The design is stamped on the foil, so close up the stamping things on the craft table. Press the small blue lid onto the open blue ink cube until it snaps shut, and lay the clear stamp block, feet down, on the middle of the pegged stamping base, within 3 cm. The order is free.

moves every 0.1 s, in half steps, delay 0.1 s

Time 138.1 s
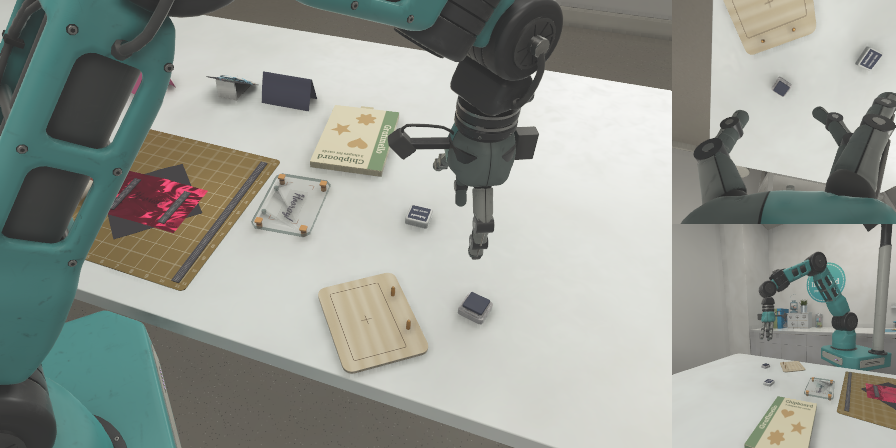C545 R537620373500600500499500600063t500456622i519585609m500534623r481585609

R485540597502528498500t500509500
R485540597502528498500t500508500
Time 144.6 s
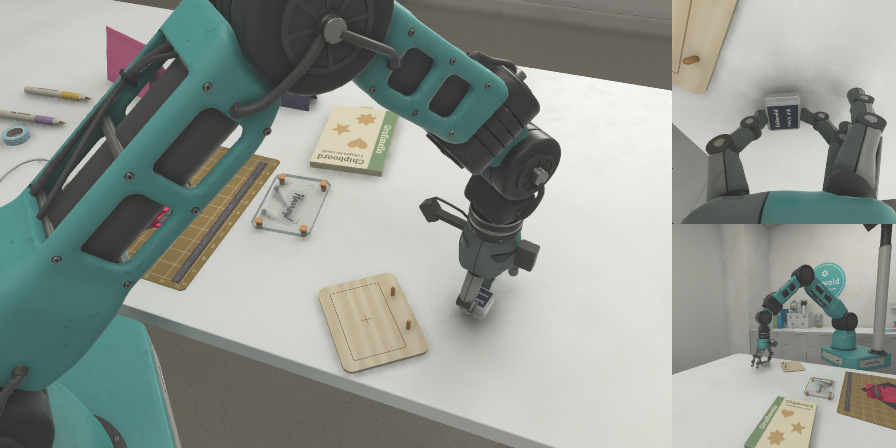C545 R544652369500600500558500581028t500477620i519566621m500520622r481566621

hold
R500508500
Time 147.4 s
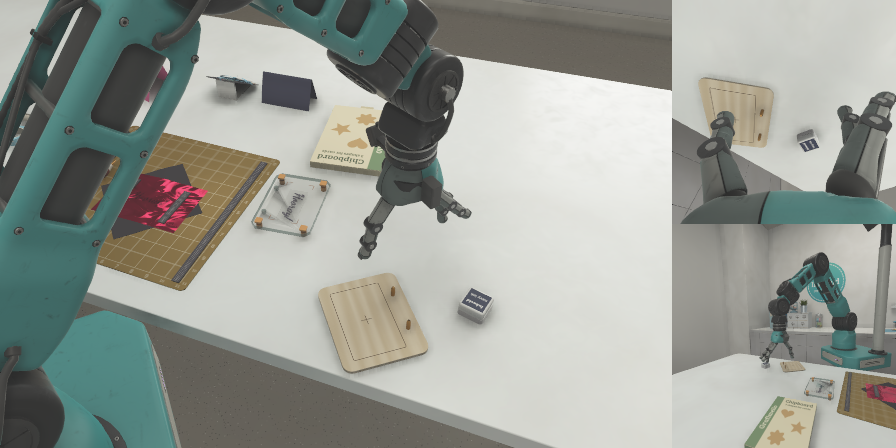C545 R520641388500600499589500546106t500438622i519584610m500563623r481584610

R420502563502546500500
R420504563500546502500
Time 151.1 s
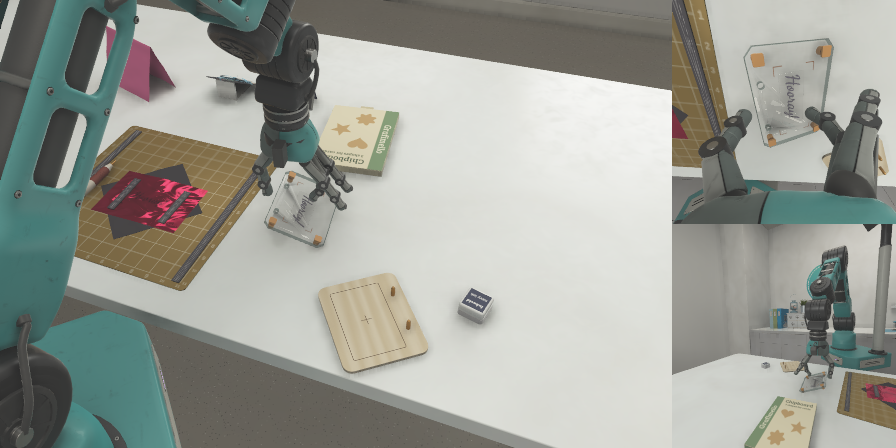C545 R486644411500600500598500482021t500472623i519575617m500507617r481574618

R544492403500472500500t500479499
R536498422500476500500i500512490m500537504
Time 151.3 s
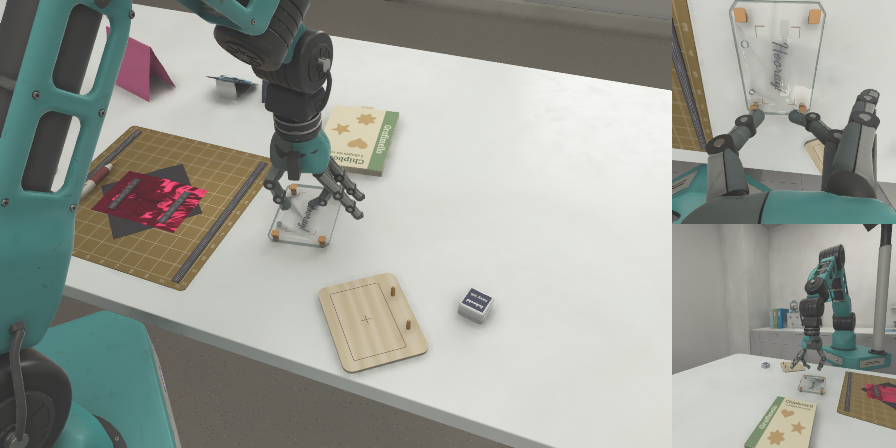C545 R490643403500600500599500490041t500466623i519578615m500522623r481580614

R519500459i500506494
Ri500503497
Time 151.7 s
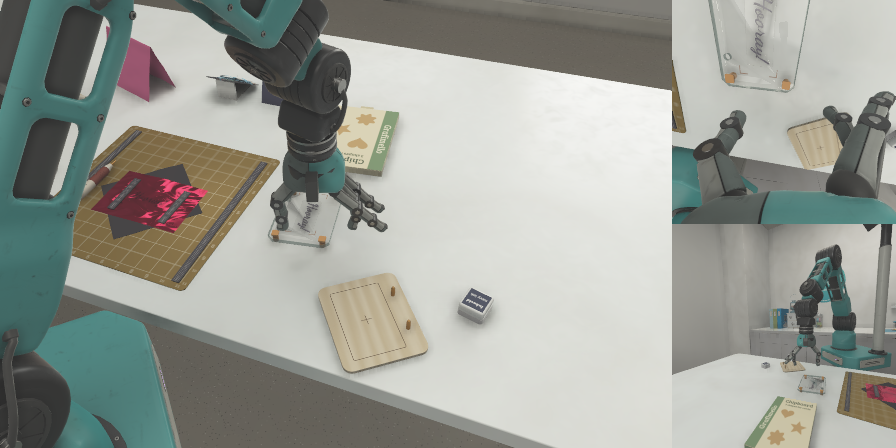C545 R493643395500600500600500498080t500452622i519583611m500547624r481586609

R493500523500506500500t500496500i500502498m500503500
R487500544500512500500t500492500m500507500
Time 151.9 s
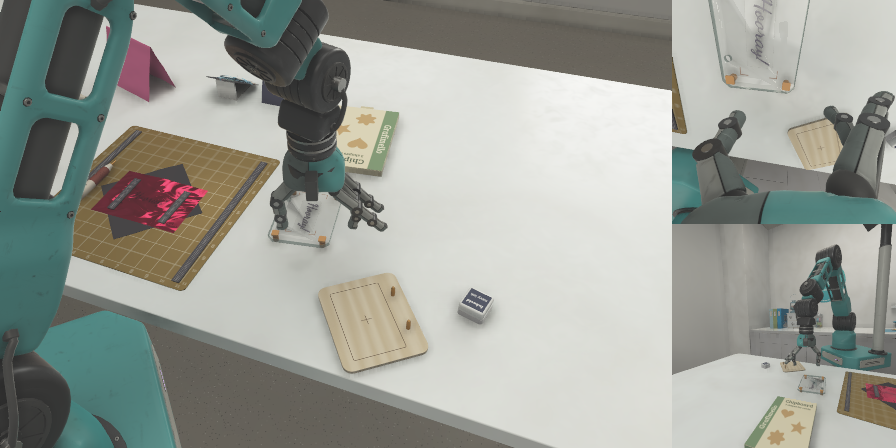C545 R493643396500600500600500497081t500452622i519583611m500548623r481586609

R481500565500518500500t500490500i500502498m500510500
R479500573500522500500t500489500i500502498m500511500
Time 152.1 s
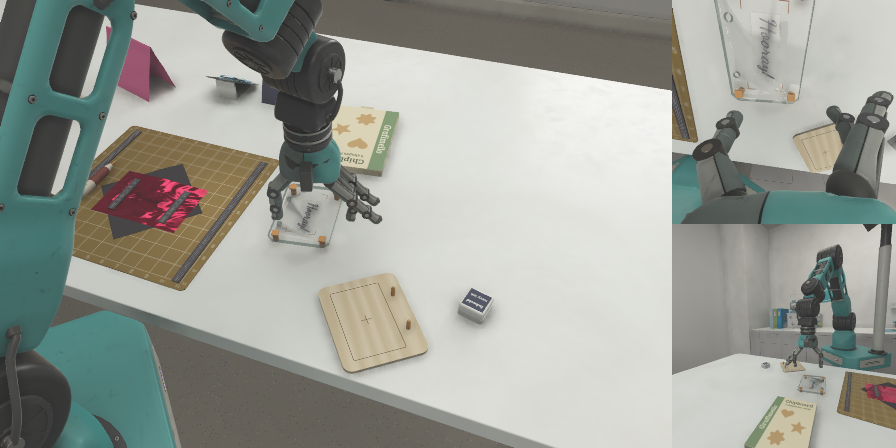C545 R491643403500600500599500490094t500446622i519582612m500554624r481586609

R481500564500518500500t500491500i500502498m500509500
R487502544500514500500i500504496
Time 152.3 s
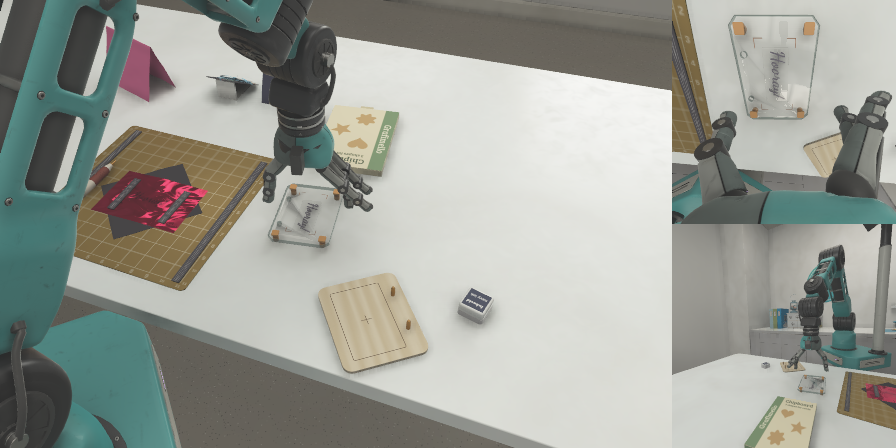C545 R489643410500600500598500483106t500439622i519581613m500561623r481586609

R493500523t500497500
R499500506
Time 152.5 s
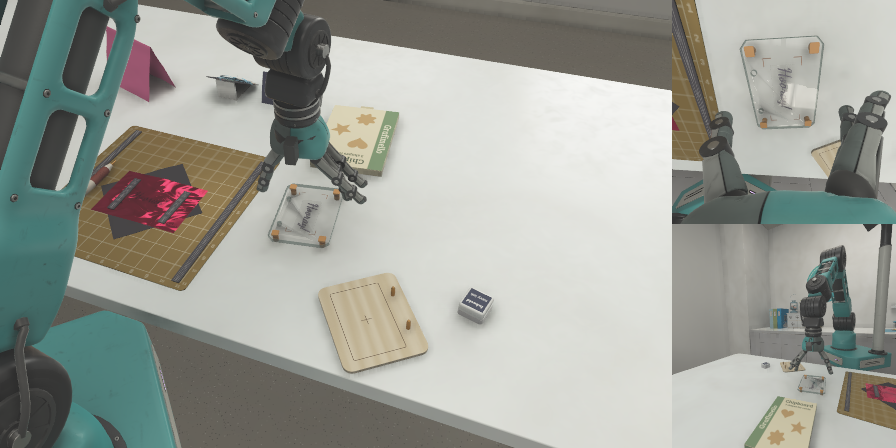C545 R488643413500600500598500479106t500437622i519582612m500563623r481586609

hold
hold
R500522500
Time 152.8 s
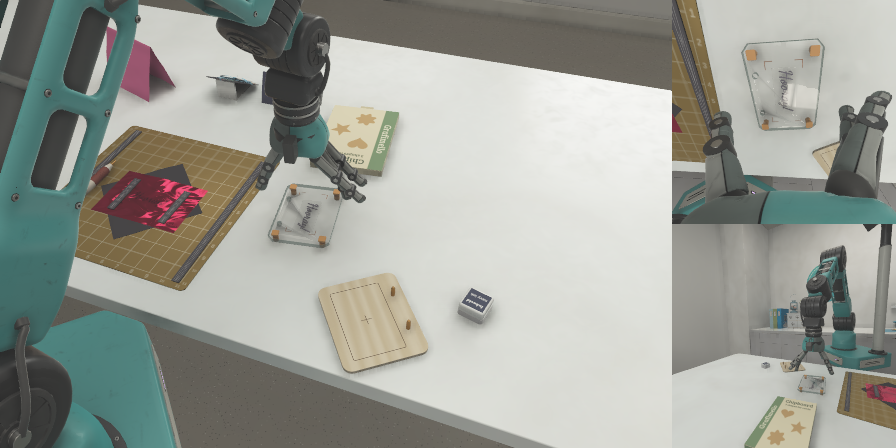C545 R488643413500600500598500480106t500436622i519582612m500563624r481586609

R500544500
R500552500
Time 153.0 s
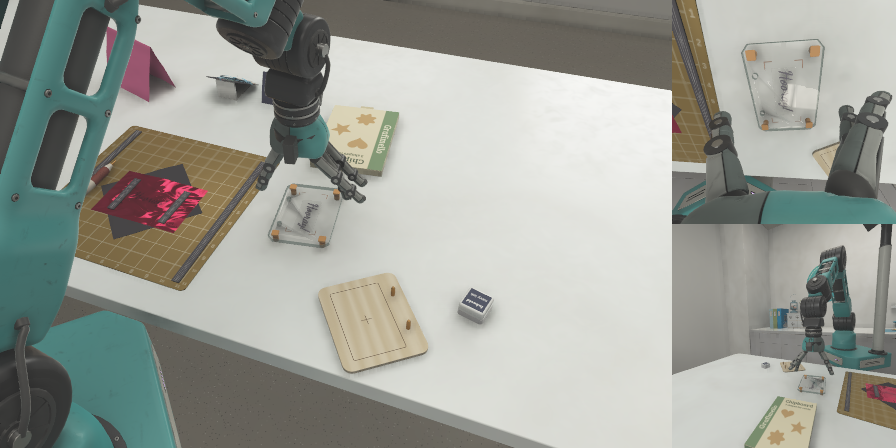C545 R488645413500600500598500480106t500436622i519582612m500563624r481586609

R500542500
R500532500
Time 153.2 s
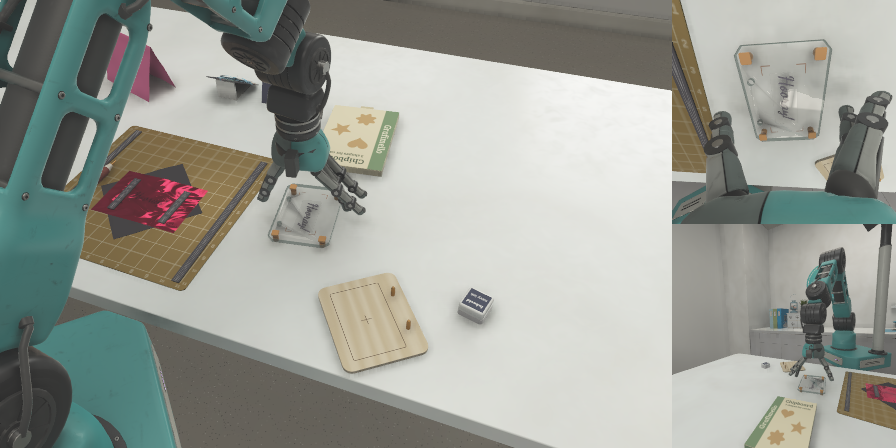C545 R488651413500600500598500480106t500436622i519582612m500563624r481586609

R500520500
R500510500
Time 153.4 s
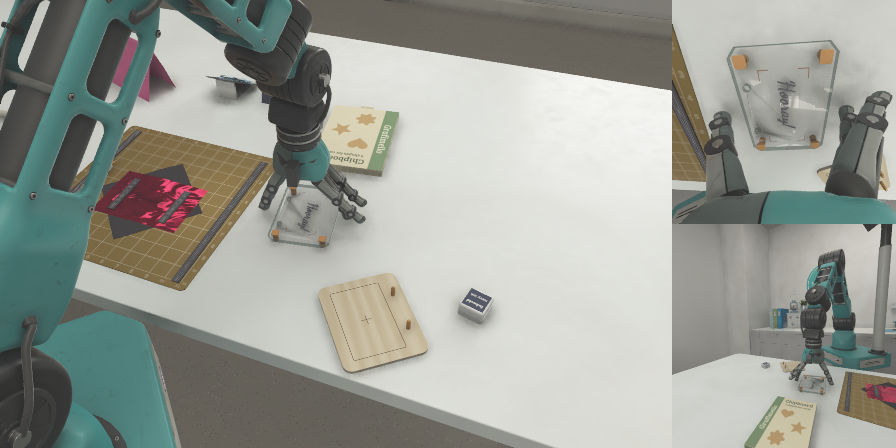C545 R488654413500600500598500480106t500436622i519582612m500563624r481586609

hold
hold
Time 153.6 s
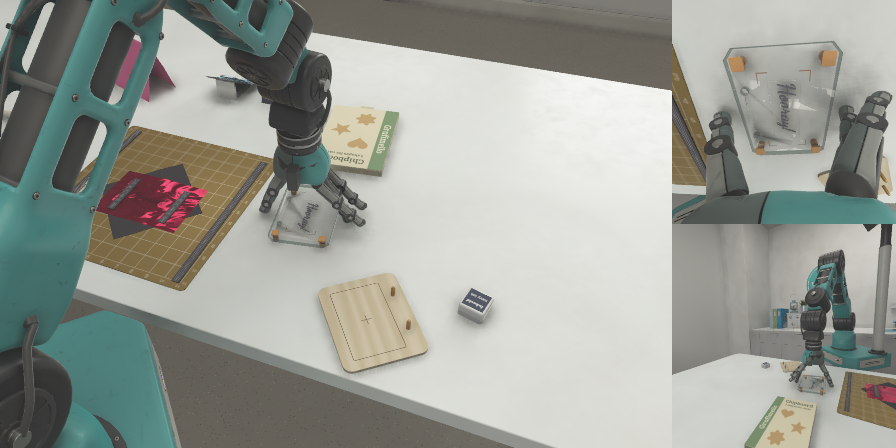C545 R488655413500600500598500480106t500436622i519582612m500563624r481586609

hold
Rt500503500m500496500
Rt500507500m500493500
Rt500509499m500490499
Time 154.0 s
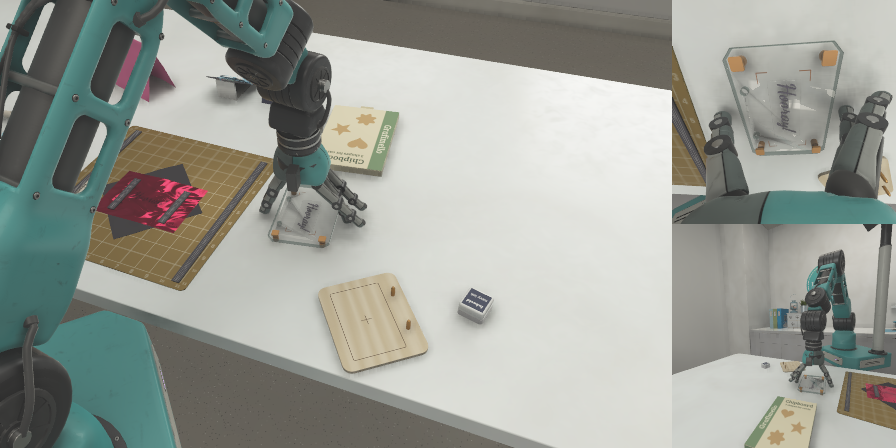C545 R488655413500600500598500480106t500438623i519582612m500560624r481586609

Rt500510499m500490499
Rt500506500m500499500
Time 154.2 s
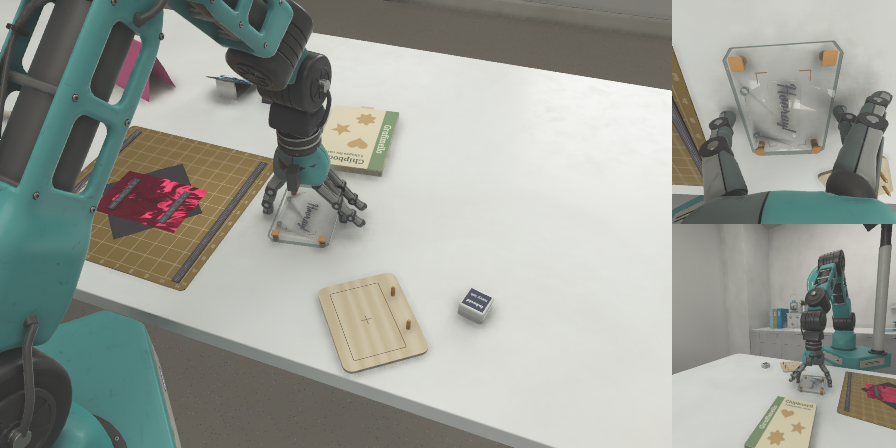C545 R488655413500600500598500480095t500444622i519582612m500554624r481586609

Rt500507502i500503497m500487502r500499501
Rt500519502i500501499m500466500r500497503
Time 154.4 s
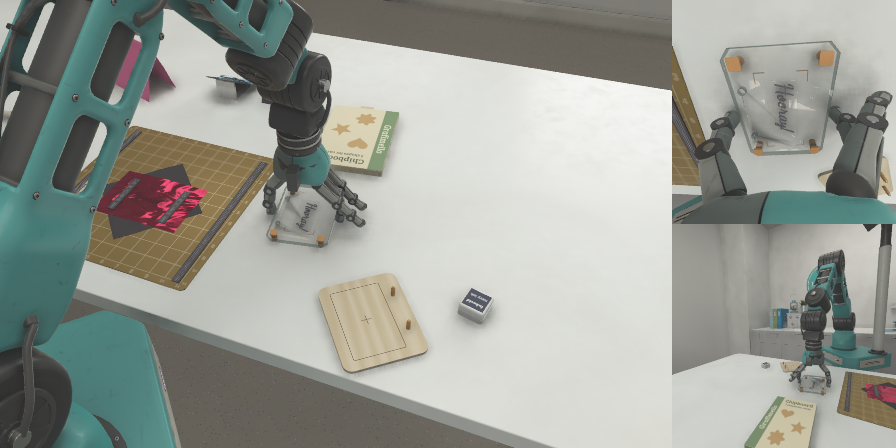C545 R488655413500600500598500480090t500447622i519582612m500552623r481586609

Rt500533500i500498501m500448492r500494505
R500498500t500535499i500497503m500450491r500494505
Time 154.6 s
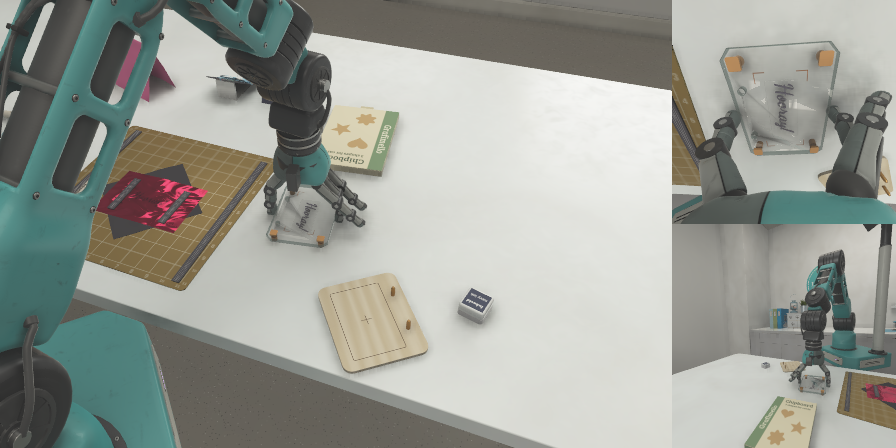C545 R488655413500600500598500480086t500448623i519581613m500549624r481584610

R500494500t500537497i500497503m500449489r500494504
R500486500i500497502r500495504
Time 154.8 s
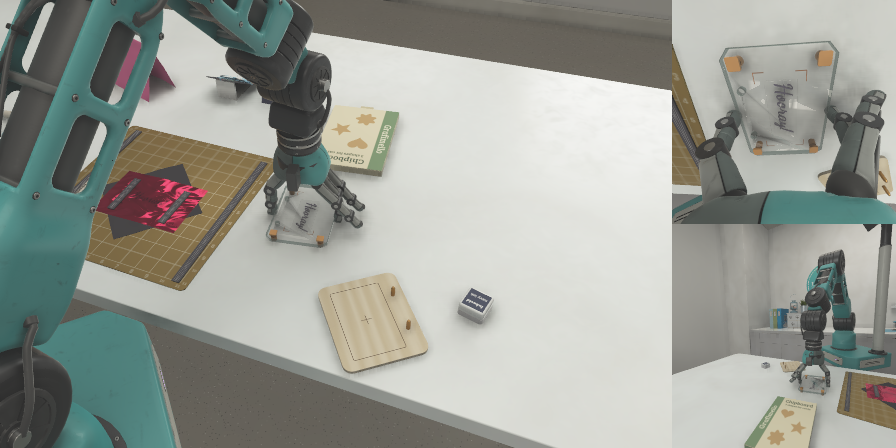C545 R488655413500600500598500480085t500448623i519578615m500548624r481581613

R500476500r500495504
R500476500r500494504
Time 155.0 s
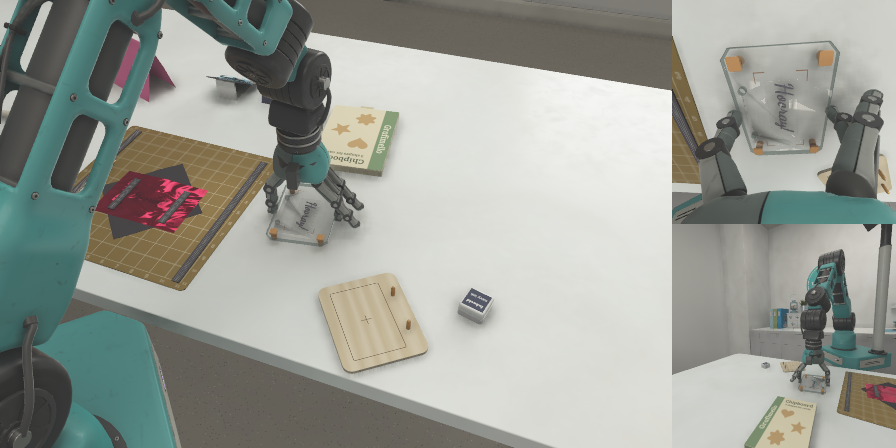C545 R488653413500600500598500480085t500449623i519575617m500549624r481578616

R500486502t500535497r500497502
R500496500
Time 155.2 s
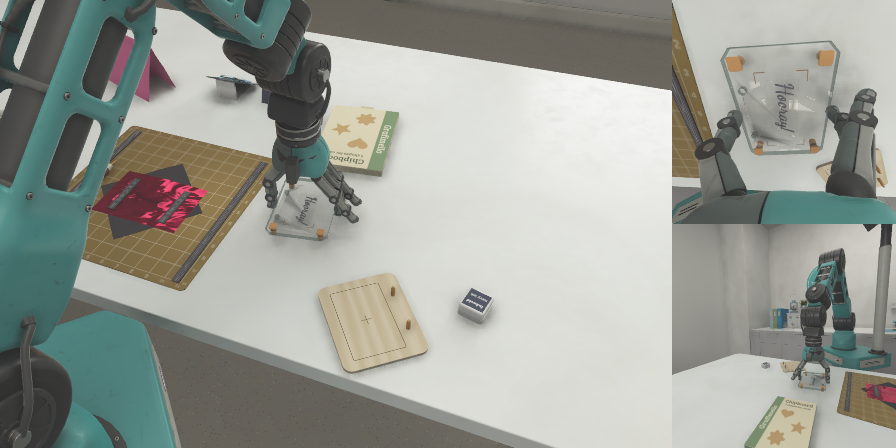C545 R488651413500600500598500480085t500449623i519573619m500549624r481574618

Rt500533498i500501499m500450490r500499501
Rt500532498m500452491
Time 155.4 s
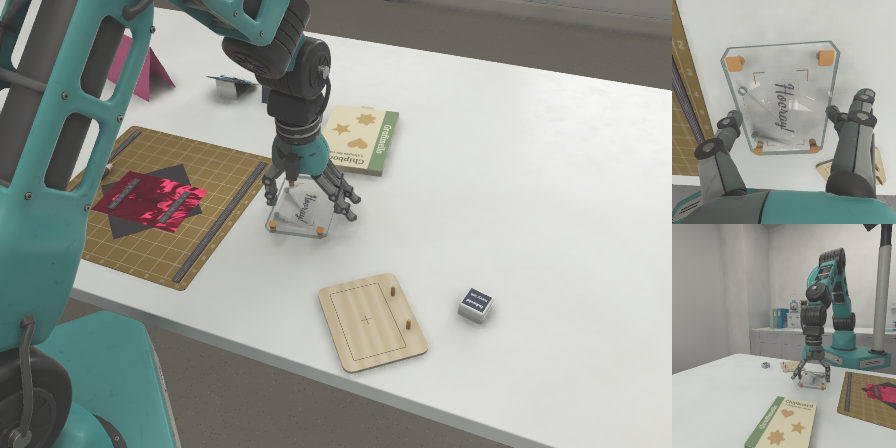C545 R488651414500600500598500480085t500449623i519573619m500549624r481574618

R503488496500498500500t500531499m500453492r500499500
R504464491500496500500t500530499m500454493r500501499
